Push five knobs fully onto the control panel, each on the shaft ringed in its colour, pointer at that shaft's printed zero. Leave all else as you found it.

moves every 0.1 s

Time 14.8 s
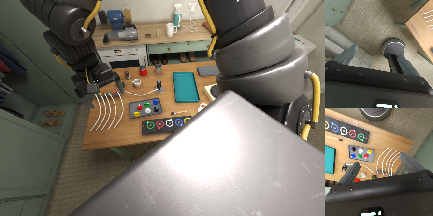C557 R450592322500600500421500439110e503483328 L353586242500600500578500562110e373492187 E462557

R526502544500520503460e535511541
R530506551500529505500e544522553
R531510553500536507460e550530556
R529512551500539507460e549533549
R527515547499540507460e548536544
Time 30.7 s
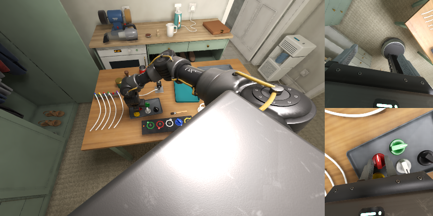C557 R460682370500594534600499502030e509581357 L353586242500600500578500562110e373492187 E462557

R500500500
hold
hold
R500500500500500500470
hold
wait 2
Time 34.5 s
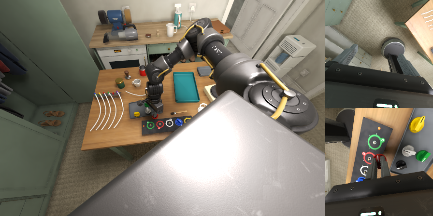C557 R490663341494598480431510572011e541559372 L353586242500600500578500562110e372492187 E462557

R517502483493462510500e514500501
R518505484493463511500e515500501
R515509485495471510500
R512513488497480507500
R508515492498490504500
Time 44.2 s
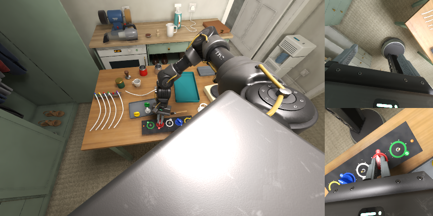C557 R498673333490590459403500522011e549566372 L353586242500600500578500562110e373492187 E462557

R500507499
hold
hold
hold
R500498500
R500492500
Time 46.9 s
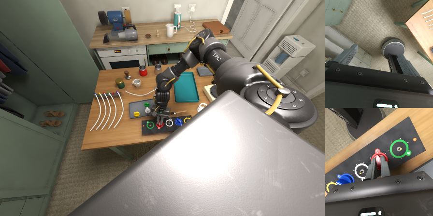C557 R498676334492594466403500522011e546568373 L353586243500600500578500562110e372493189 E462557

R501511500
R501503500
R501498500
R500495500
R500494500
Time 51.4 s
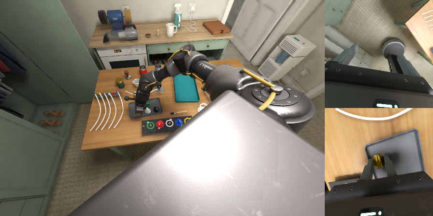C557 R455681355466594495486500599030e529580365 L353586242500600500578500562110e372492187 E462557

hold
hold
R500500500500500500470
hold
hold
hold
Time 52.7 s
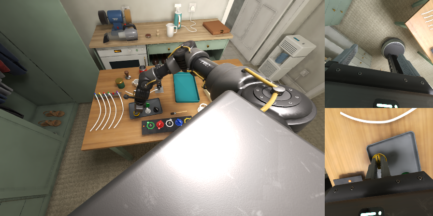C557 R456676355466594495486500599011e530576367 L353586242500600500578500562110e372493187 E462557

R500479500
hold
hold
R500500500
hold
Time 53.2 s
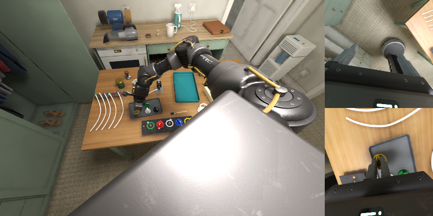C557 R455671355466594495486500599011e531572368 L353586242500600500578500562110e372493187 E462557

R505494499500502499500
R515484497499506498500
R528479496497514496500
R541482494495526493500
R548490492493534491500
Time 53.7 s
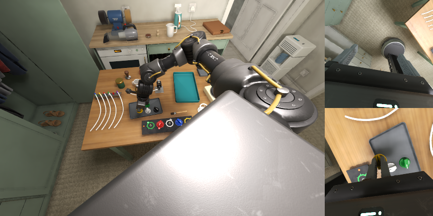C557 R465664354470595498505504600011e538568370 L353586242500600500578500562110e372493187 E462557

R549496492494538490500
R546499492495539490500
R545500492496540491500e512498501
R545501492498540491500
R546501492499540492500
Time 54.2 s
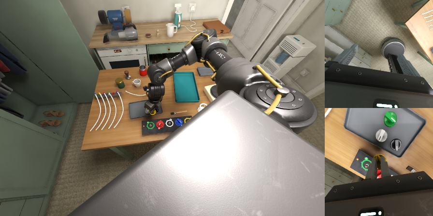C557 R488663350485599505565506576011e547567371 L353586242500600500578500562110e373492187 E462557

R546500492500540493500
R547500493501540493500
R546501493503540494500e504498500
R546501493504540494500e498492501
R544500493505539495500e497492501
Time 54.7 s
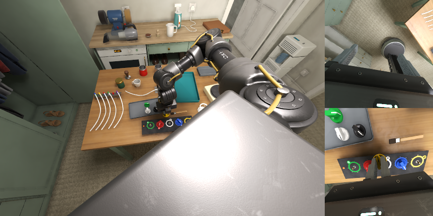C557 R510663347501599512598497518011e551566371 L353586242500600500578500562110e372492187 E462557

R544500492506540496500e495492501
R546500492508540496500e493495501
R546500493509540497500e493496501
R546501493510539497500e489497501
R547502492511539498500e488501499
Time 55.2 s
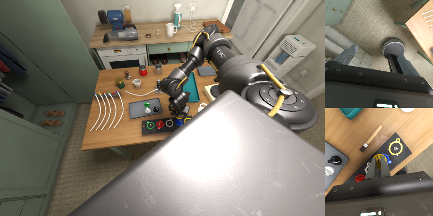C557 R532663343517597519588494453011e549564372 L353586242500600500578500562110e372492187 E462557

R543506493511533498500
R536512494508523499500
R525517496504512499500
R513517498502505500500
R504513500
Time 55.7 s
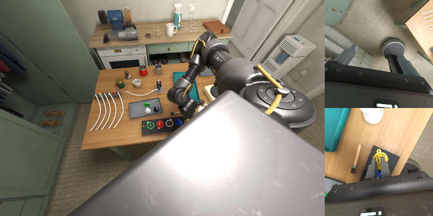C557 R547669341526594523567500426011e550570371 L353586242500600500578500562110e372492187 E462557

hold
hold
hold
hold
R500502499
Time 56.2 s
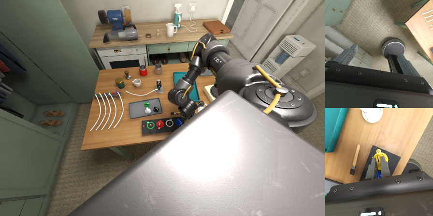C557 R547670341526594523567500425011e551571370 L353586242500600500578500562110e373492187 E462557

R500504498
R500506499
R500506499
R500507500
R500507500
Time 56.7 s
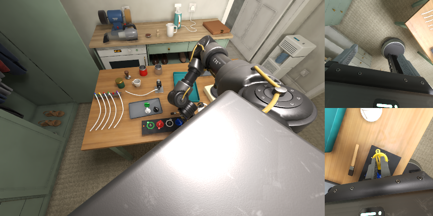C557 R547672340526594523567500425011e550573370 L353586242500600500578500562110e373492187 E462557

R500505500
hold
hold
hold
R500507500
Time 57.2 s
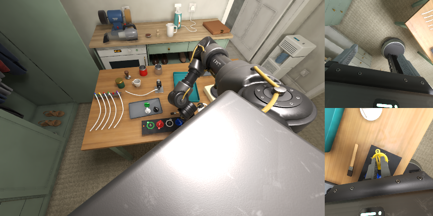C557 R547674340526594523567500426011e551574370 L353586242500600500578500562110e373492187 E462557

R500513500
R500517500
R500519500
R500518500
R500517500
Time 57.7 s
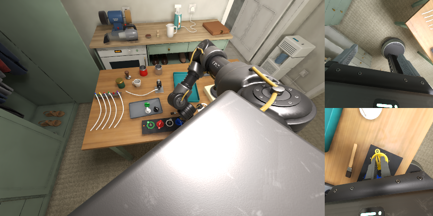C557 R547676342527593525567500426011e551576370 L353586243500600500578500562110e373493189 E462557

R501502503499500500500
R501502503500500500500
hold
L500500500
hold
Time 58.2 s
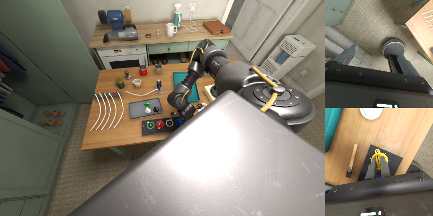C557 R547676341527593524567500426011e551576369 L353586242500600500578500562110e373492187 E462557

hold
R501499501
R501496501
R501495501
hold
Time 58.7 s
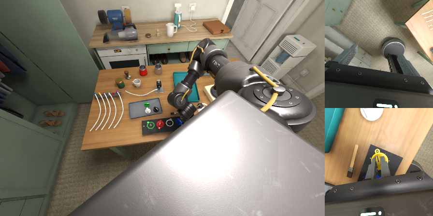C557 R547675341527593524567500426011e550575369 L353586242500600500578500562110e372492187 E462557

hold
hold
hold
R500504500
R500507500
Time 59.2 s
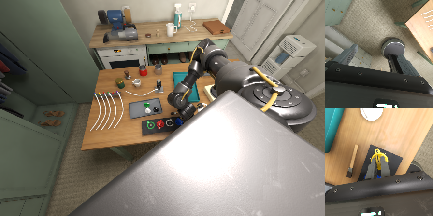C557 R547676341527593524567500426011e550576369 L353586242500600500578500562110e372492187 E462557

R500506500
hold
hold
hold
R499504500500500500519
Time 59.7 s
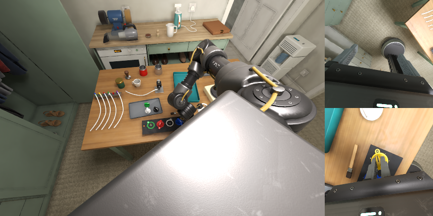C557 R547676341527593525567500426011e551576369 L353586242500600500578500562110e372493187 E462557

hold
hold
hold
R501502501
R501494501
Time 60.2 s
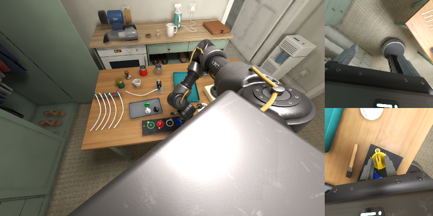C557 R547676341527593525567500426029e550576369 L353586242500600500578500562110e373493187 E462557

R499484501500501501500
R490476503500504502500
R478475506499509503500
R465482510499521506500
R456490513499532509500
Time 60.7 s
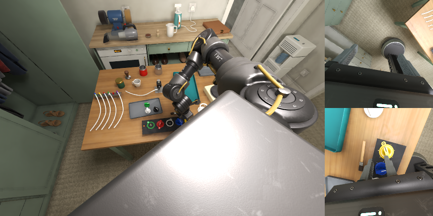C557 R538667344525595519552504415030e549568371 L353586242500600500578500562110e373492187 E462557

R454496515499539510500e497483502
R454499515498540509500
R455500514497540507500
R455500513497541506500
R455499513497541505500
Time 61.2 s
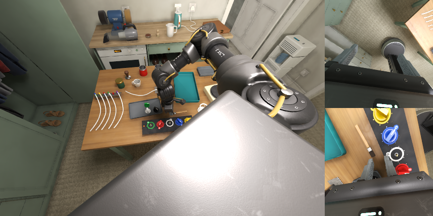C557 R516666351520598500486503401030e546563372 L353586242500600500578500562110e372493187 E462557

R455500513496541503500
R455500514495541501500e480503498
R456500514495540500500e477505497
R455501514495540498500e475507495
R455503513494540497500e470511494
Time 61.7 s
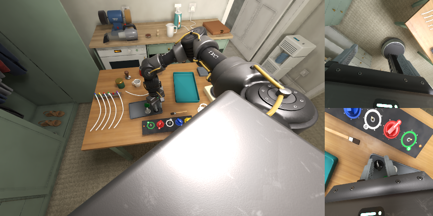C557 R494667357513597480426497433030e537565371 L353587242500600500578500562110e372493187 E462557

R456506513494540495500
R457508513494538494500
R465515510495529495500
R475519508497518497500
R487516504499508498500
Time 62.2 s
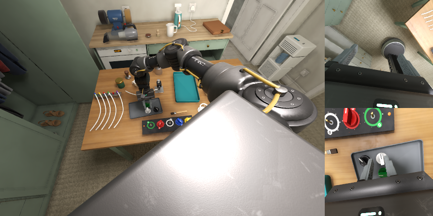C557 R477672362508594467403500477030e520573365 L353586242500600500578500562110e373492187 E462557

R495506502
hold
hold
hold
hold
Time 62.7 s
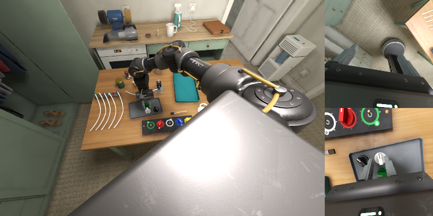C557 R476673363508594467403500477030e517574363 L353586242500600500578500562110e372492187 E462557

R499510500500499501500
R499519499500498501500
R500523498500498500500
R500519499
R499512500
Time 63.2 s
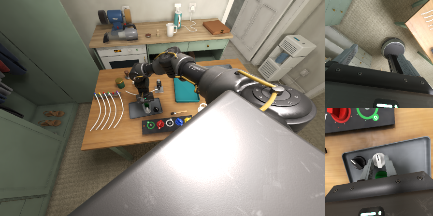C557 R476681362508594467403500475030e514579360 L353586242500600500578500562110e373492187 E462557

R500505500
hold
hold
R500500500500500500470
hold
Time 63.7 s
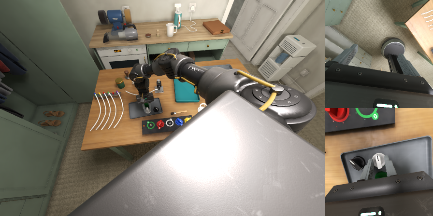C557 R476682362508594467403500475024e513580360 L353586242500600500578500562110e372492187 E462557

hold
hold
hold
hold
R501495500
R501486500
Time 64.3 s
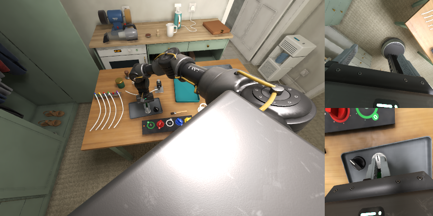C557 R476680362508594467403500475011e513580360 L353586242500600500578500562110e373492187 E462557

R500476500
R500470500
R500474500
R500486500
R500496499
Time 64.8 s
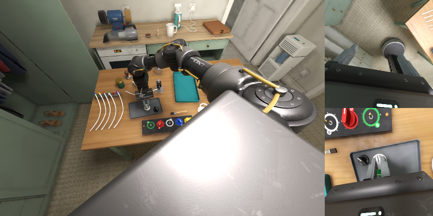C557 R475670362508594467403500475011e518573364 L353586242500600500578500562110e372492187 E462557

R500500500
hold
R501499500500499501500
R505491496501493502500e511489505
R510484493502486504500e518482510
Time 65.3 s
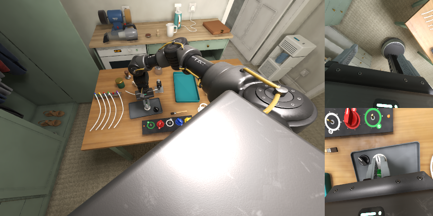C557 R476669362508594468404499472011e519572365 L353586242500600500578500562110e373492187 E462557

R516483491504476507500
R519488488505468509500
R520492487506464509500
R520495487506462508500
R519496488506462506500
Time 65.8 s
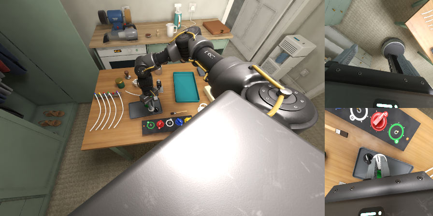C557 R485664356509598483436492424011e531565370 L353586242500600500578500562110e372492187 E462557

R519497487506462505500e509487504
R519499487506462504500
R519499487506461503500
R520499487506461501500
R520499487506461500500
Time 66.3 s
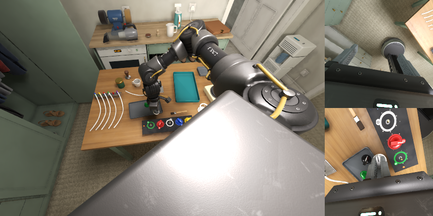C557 R495663350509600499496500400011e534560371 L353586242500600500578500562110e372492187 E462557

R520500487506461499500
R520501487506461497500e491496499
R519500487506462496500
R519500487506462495500
R519501487507462494500
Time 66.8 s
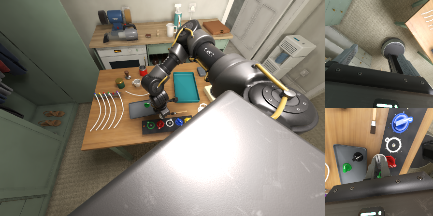C557 R505664343510598516559507419011e531560370 L353586242500600500578500562110e372493187 E462557

R520502488507462492500
R520503488506463491500
R519505488505465490500
R516509489505471491500e470516488
R513513491504480494500e473515488
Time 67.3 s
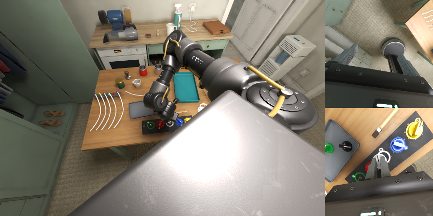C557 R513666338510595531593502464011e519566366 L353586242500600500578500562110e372493187 E462557

R508515495502490497500e482510491
R504514498e491506495
R501509500500500499500e497504498
Re499502499
hold
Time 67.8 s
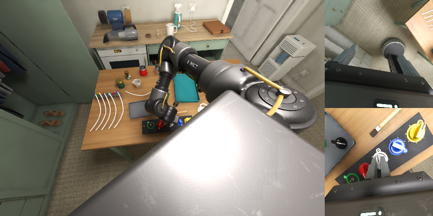C557 R515671337510594532595500470011e514570363 L353586242500600500578500562110e372493187 E462557

R500500500
hold
R500501500
R501502501
R502504501
R501505500
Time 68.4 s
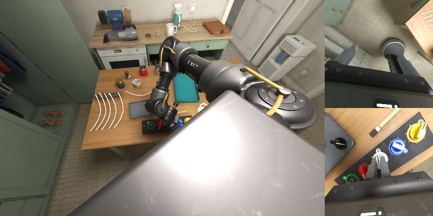C557 R515672337511594532595500469011e514570363 L353586242500600500578500562110e372493187 E462557

R500506500
R500507500
R500507500
hold
hold
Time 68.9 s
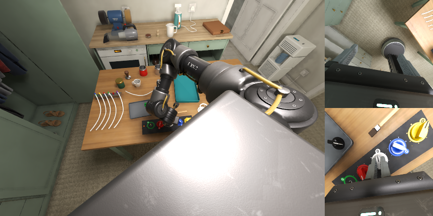C557 R515674337511594533595500470011e515572363 L353586242500600500578500562110e372493187 E462557

hold
R500507500
R500513500
R500517500
R500518500
R500518500
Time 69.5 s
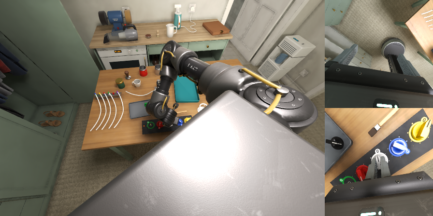C557 R515676338511594534595500470011e515574364 L353587243500600500578500562110e372493188 E462557

R500517500
R500508500498501501500
R500502503500500500500 L500500504
hold
L500500502
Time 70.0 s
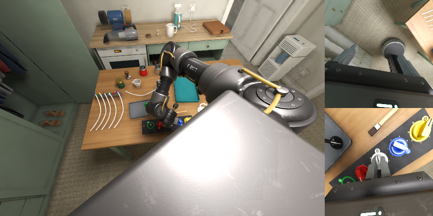C557 R515676338511594534595500470011e515575363 L353587242500600500578500562110e372493188 E462557

hold
hold
R500498502
R500495502
hold
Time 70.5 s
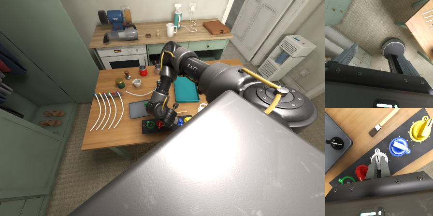C557 R515676338511593534595500470011e515574363 L353587242500600500578500562110e372493187 E462557

hold
hold
R500502499
R500506499
R500506500
